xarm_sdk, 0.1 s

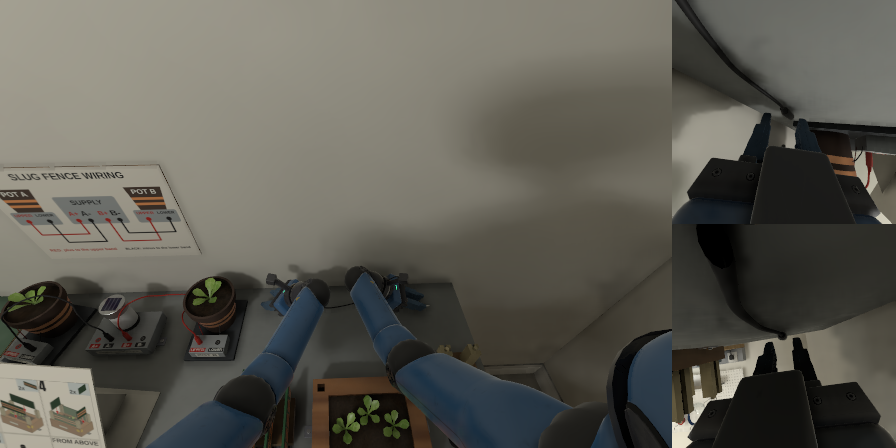R 535 -376 879, -20 -84 -50, 97 -23 0, 26. L 643 66 879, 47 58 -67, -77 64 0, 37. Base. Camera 111 -19 1682, 70 -16 -69, -22 -98 0
right.set_servo_cartesian([535.3, -375.5, 878.9, -179.6, 60.0, 77.2])
right.set_gripper_position(231)
left.set_servo_cartesian([642.5, 65.8, 879.1, 179.6, 48.2, -129.8])
left.set_gripper_position(331)
base.move(0.0, 0.0, 0.0)

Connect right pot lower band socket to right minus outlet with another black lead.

right.set_servo_cartesian([535.3, -375.6, 867.6, -179.7, 59.9, 77.1])
left.set_servo_cartesian([642.6, 65.8, 868.0, 179.8, 48.1, -129.8])
base.move(0.1, -0.1, 0.0)
